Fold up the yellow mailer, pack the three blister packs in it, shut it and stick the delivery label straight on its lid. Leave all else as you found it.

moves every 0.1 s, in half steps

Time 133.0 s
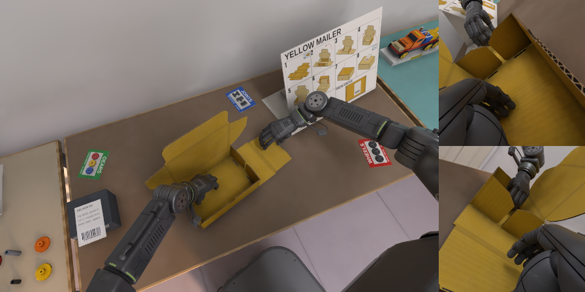C562 R537689352472595488412470463050t512508605i518570606m503570605r490571602l477573592e613630316 L481691308501600500432500427057t512496604i518425606m503428605r489426602l477424591e441621228

R485498488500500502500m500501500
R491494493
R496488496498500504500t502505500e504494502
R498482496497500506500t503507500e508492503
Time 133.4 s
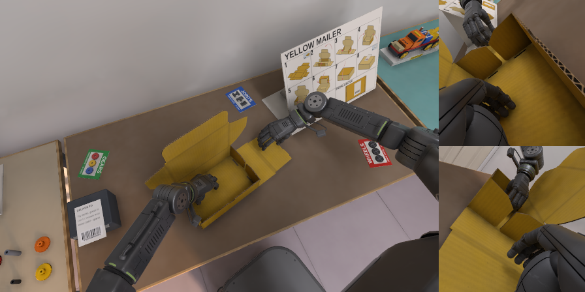C562 R535688351471595488413469463056t511502604i518570606m503571605r490571602l477573592e613630316 L481691308501600500432501427057t512496604i518425606m503428605r489426602l477424591e441621228

R496474496497498508500t503508500
R495468495497498510500t504509500
R493466493495498509500t504511500
R491466491495498509500t504512500
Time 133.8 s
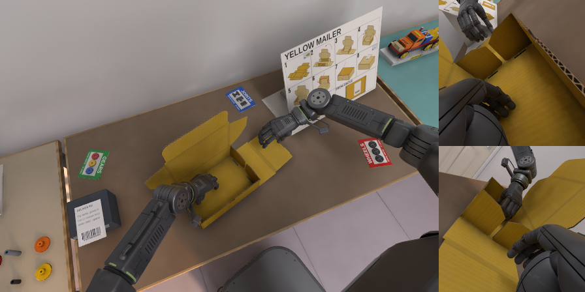C562 R535683350467593486415464462056t510502604i518570606m503571605r490571602l477573592e615628316 L481691308501600500432501427057t512496604i518425606m503428605r489426602l477424591e441621228

R487466488495498509500t505514500
R485466488495498511500t505515500
R484470486495498511500t506516500
R482472484493498511500t505517499
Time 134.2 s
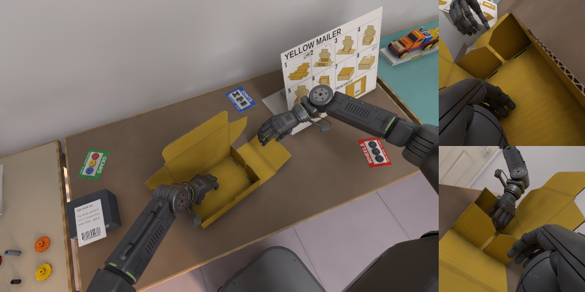C562 R533677349461591483418458462055t511502604i518570606m503571605r490571602l477573592e616628316 L481691308501600500432501427057t512496604i518425606m503428605r489426602l477424591e441621228

R478474481493498511500t505518499
R476478479493498511500t506518499
R480486482t506518499
hold
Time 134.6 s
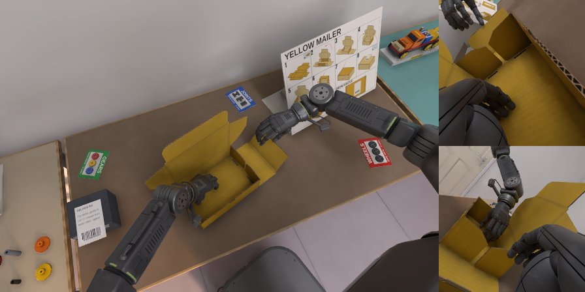C562 R531672347458588481420453462044t513514603i518570606m503571605r490571602l477573592e617628316 L481691308501600500432501427057t512496604i518425606m503428605r489426602l477424591e441621228

R495492495498500504500
R505480505t504504501
R526496521500500500500t500496502
R546536536502500496500t497489502
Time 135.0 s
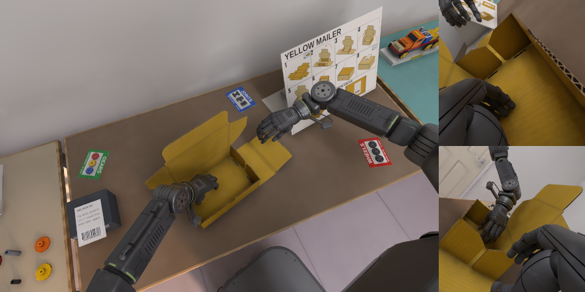C562 R533671348457588480420453462039t517519604i518570606m503571605r490571602l477573592e617627316 L481691308501600500432500427057t512495604i518424606m503427605r489426602l477424591e441621228

R552580540503500494500t496488501e477512503
R544604535503500494500t497491500e459520503
R530586522503500494500
R515550510
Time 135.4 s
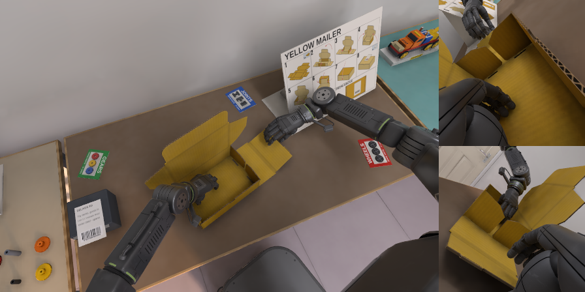C562 R540687354460589481419455462049t513509605i518570606m503571605r490571602l477573592e612630316 L481691308501600500432501427057t512496604i518425606m504427605r489426602l477424591e441621228

hold
hold
hold
R489502493t499501500m500499500r500499500l500499500
R480504484500496498500t500503500i500499500r500497500l500497500
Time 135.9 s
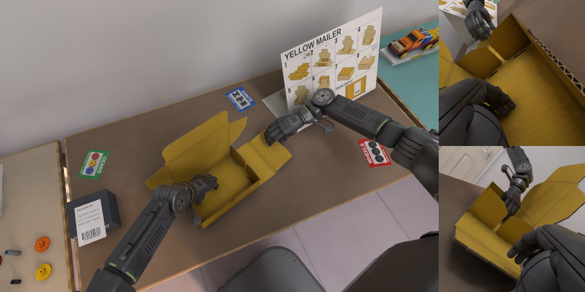C562 R540688354460590482419456462049t513508605i518570606m503571605r490571602l477572592e611631316 L481691308501600500432501427057t512496604i518425606m503427605r489426602l477424591e441621228

R474504477t500513499i500494500m500497500
R474500477500494500500t500504500i500496500m500495500r500496500l500497500
R484482484498494504500t500502500i500499500m500498500l500498500
R493464493495494509500t500508498i500495499m500495499r500496500l500496500
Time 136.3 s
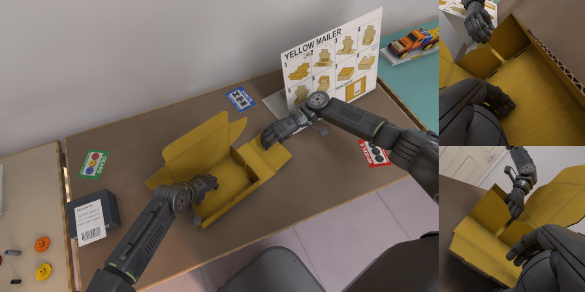C562 R536687350461590480420456459039t513515605i518566606m504567605r490567602l477569592e610631316 L481691308501600500432501427057t512496604i518425606m503427605r489426602l477424591e441621228

R500462498495498511500t500501500i500497500m500498500r500498500l500499500
R500474498495502511500t500503500r500495500l500495500
R498484498495504511500t501510498i500494499m500496499r500495500l500494500
R496488498495504511500t501516496i500492498m500495499r500495500
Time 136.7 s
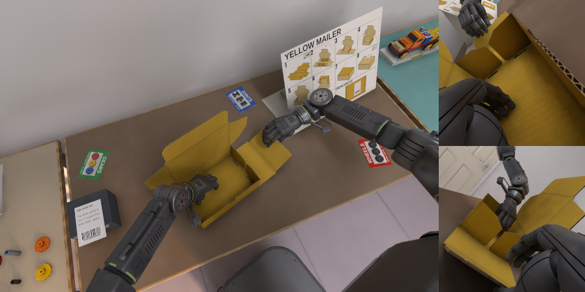C562 R536682350455586477423449461032t513519604i518562605m504564605r490562602l477564592e612631315 L481691308501600500432501427057t512496604i518425606m503427605r489426602l477424591e441621228

R496486496495502509500t502522493i500488497m500494498
R495484493i500492498m500496499
R493482493
R491482493498500502500t500502499i500499500
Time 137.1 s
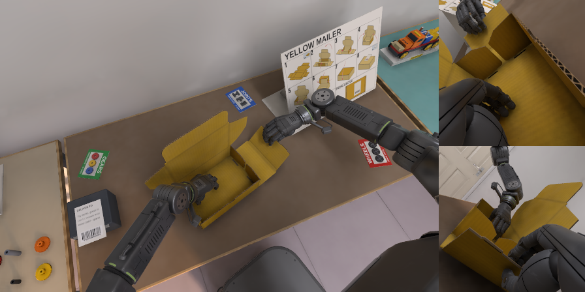C562 R535679349451584476425445462004t514538599i518552603m504558603r490559602l477561592e613631315 L481691308501600500432501427057t512496604i518425606m503428605r489426602l477424591e441621228

R491484493500500500500t500503499i499499500m500499500
R491484493t501505498i499497499m500499500
R491482493502500496500t501511496i500492498m500493499r500498500l500498500
R491482491503498494500i500491498m500493499r500493500l500493500
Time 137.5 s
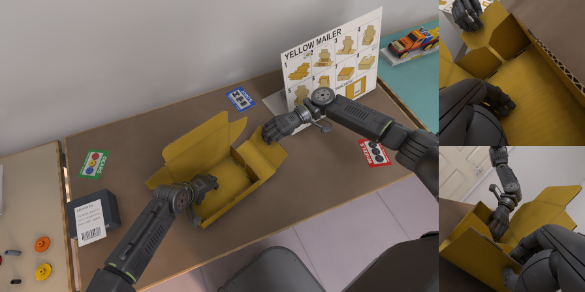C562 R534676348451584476425446462002t514539599i517551603m504556603r490559602l477560592e614631315 L481691308501600500432501427057t512496604i518425606m503428605r489426602l477424591e441621228

R491482491503498492500t501510496i500491498m500493499r500493500l500493500
R493484493503498492500t502511495i499490497m500495500r500493500l500493500
R495488495503498494500t502514494i500490497m500495500r500496499l501498499
R496494496t503516492r500496499l501498499
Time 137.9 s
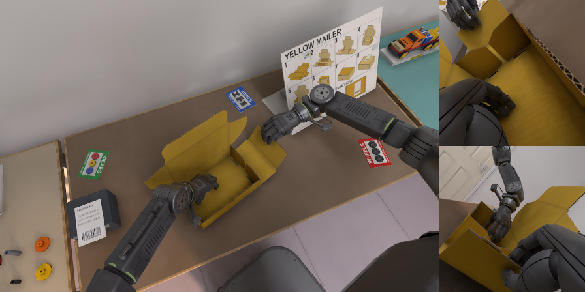C562 R533674347455587477423450460000t513538600i517548603m503551604r490553603l476555592e615629315 L481691308501600500432501427057t512496604i518425606m503428605r489426602l477424591e441621228

Ri500490497m500496499l501498499
Rt503518491i499489496m500495498l500499500
Rm500494498
R498498498500500498500t503519490i499488495
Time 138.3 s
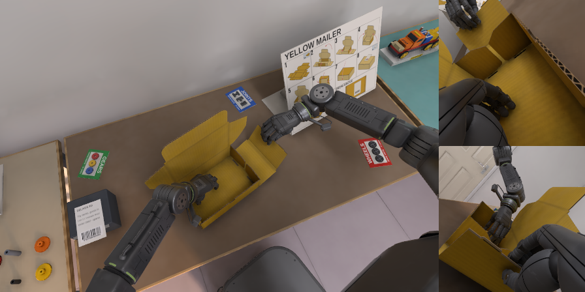C562 R533674347456587477423450460000t513539601i517548604m503551604r489553603l477556592e615629316 L481691308501600500432501427057t512496604i518425606m504428605r489426602l477424591e441621228

R493492493501496490500
R485482490504490482500
R482476486507486477500
R480474486507486473500
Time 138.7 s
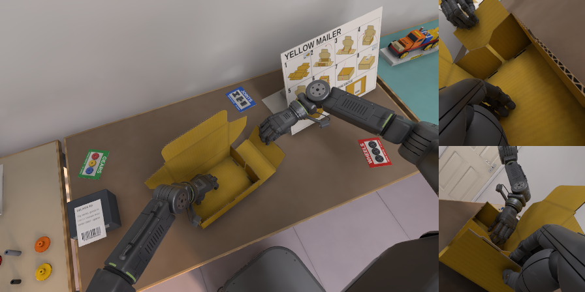C562 R531672346465591477422458455000t513539601i516549604m503551604r489553603l477556592e614627318 L481691308501600500432501427057t512496604i518425606m504428605r489426602l477424591e441621228

R474472481511490471500e487470529
R469470476516494468500t504519489i501486494m501493497l499499500
R465470472520498466500
R463472470520500466500l500498500
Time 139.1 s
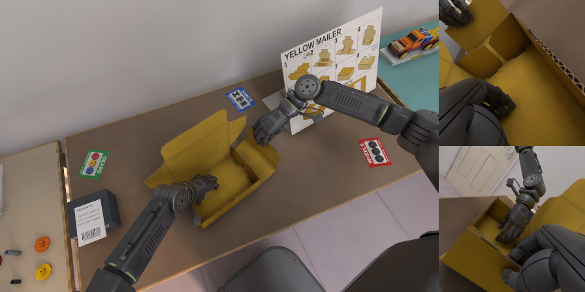C562 R527667342484597484418478448000t513539601i518549604m503550604r489552602l476555592e612622323 L481691308501600500432501427057t512496604i518425606m504428605r489426602l477424591e441621228

R461476469520500466500
R458478467520500466500e460474530
R452480462522502466500e448468534
R445484457522502466500e437458539
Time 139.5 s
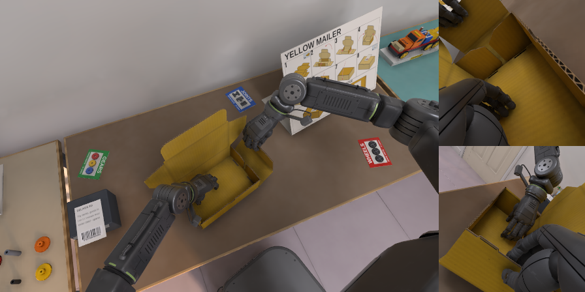C562 R520663337505600497415502447000t514539601i519548604m504550604r489552602l477554592e605617328 L481691308501600500432501427057t512496604i518425606m504428605r489426602l477424591e441621228

R437488452522500466500e419456537
R434494448520500466500t504520488m500494498r500499500l500498500e404456533
R432504448520500466500e392456526
R435510450520502468500e389460517
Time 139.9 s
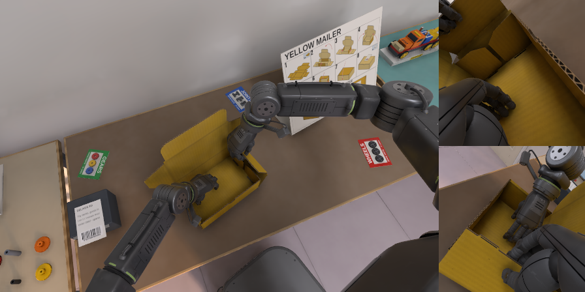C562 R510662330525596510418527449000t514540601i519548604m503550604r489552602l477556592e590609334 L481691308501600500432501427057t512496604i518425606m504428605r489426602l477424591e441621228

R456510465515502478500e420472509
R478506481e457484503
hold
hold
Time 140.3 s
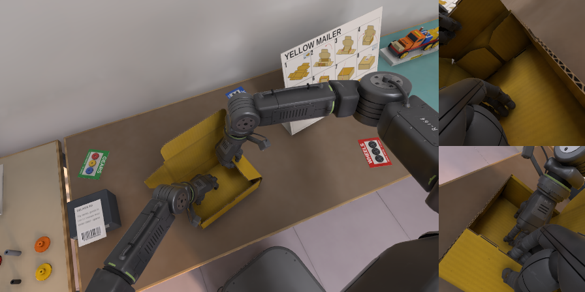C562 R504663326535592516421538451000t514540601i519548604m503550605r489552603l477556592e579605335 L481691308501600500432500427057t512495604i518424606m504427605r489426602l477424591e441621228

hold
Rt503515492i498489495m500496498
Rt501505498i499496499m500498500r500499500l500499500
Rt500499500i500501500m500501500r500501500l500501500
Rt500499500i501501500r500502500l500502500
Rt500499500i501502500m500502500r500503500l500502500
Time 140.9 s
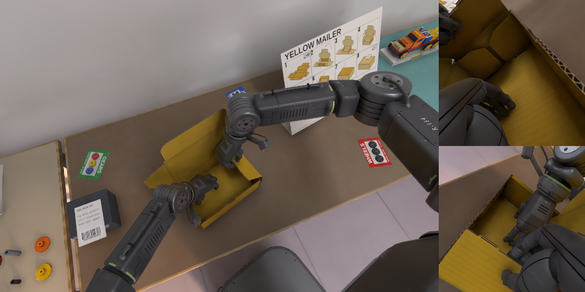C562 R504663325535592516421538451000t513538601i519550605m503551605r489553603l477558592e579605335 L481691308501600500432500427057t512495604i518424606m504427605r489426602l477424591e441621228

Rt500498500i500502500m500502500l500502500
Ri500502500m500502500
Rt501499500i500501500m500501500
R504498500t501498500i500501500m500501500r500502500l500502500
